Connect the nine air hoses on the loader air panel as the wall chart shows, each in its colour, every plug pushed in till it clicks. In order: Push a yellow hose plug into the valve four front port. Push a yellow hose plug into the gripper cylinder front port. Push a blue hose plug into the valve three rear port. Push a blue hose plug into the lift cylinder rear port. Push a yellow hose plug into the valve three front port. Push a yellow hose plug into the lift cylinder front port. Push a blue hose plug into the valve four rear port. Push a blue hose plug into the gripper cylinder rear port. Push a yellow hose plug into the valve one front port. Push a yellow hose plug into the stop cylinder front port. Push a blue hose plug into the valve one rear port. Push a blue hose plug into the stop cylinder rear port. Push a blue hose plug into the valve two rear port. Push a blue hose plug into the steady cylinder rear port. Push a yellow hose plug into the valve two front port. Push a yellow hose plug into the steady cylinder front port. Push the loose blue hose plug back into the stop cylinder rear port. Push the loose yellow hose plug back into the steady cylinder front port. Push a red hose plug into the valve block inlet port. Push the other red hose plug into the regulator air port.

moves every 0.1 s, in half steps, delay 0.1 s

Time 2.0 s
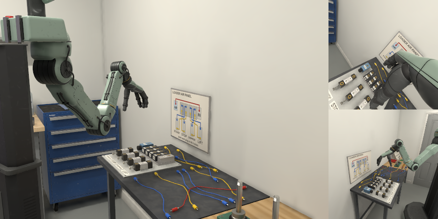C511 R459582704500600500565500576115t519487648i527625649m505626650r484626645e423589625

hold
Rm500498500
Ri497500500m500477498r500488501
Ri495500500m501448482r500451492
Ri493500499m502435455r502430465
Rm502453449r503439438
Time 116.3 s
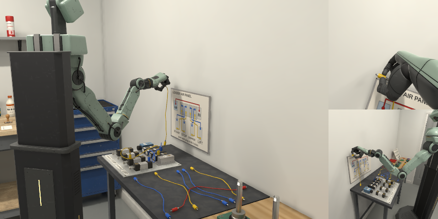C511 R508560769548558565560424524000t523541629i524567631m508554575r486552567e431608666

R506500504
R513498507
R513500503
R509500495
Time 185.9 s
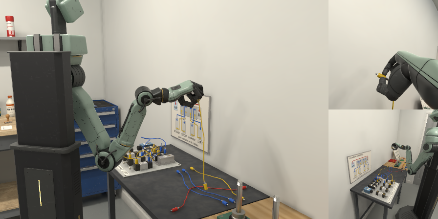C511 R542557609573558534564424493000t524541628i525567631m508554575r486552567e439622600

R494500647500488500500t501511495i502490494
R495500644500488500500t501512494i502489493
R495500644499488498500t501513493i502487492
R495500649501486497500t501515493i503486492
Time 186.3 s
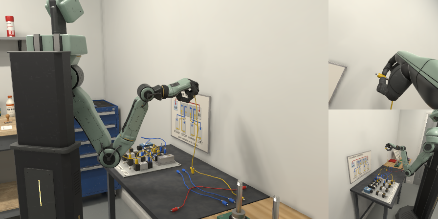C511 R541557642570559540565424499000t524541628i524567631m508554575r486552567e439622614

R496500650502486499500
R493500654500486500500
R488502657500486500500
R478502659500484500500
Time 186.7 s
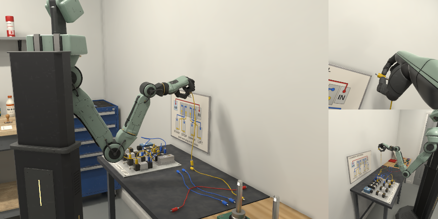C511 R539557676566559547564424505000t524542629i526567631m508554575r486552567e440620629

R467502660500484500500
R456504660502484499500
R447504660502486499500
R438504655500486500500
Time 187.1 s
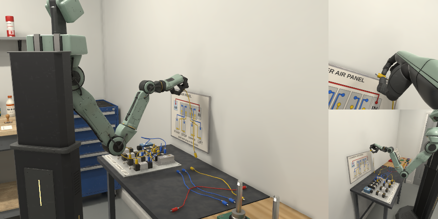C511 R531558713560559554563424513000t524542629i526567631m508554575r486552567e437617644

R433502646500486500500
R436504634502486499500
R438504621502486499500
R444504607500488500500
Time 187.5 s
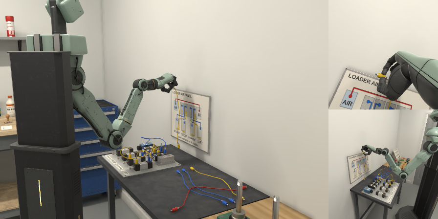C511 R516559745554559560562423519000t524542629i526567631m508554575r486552567e432613657

R452502594500490500500
R460502581500492500500
R465502567502494499500
R471502553503494501500
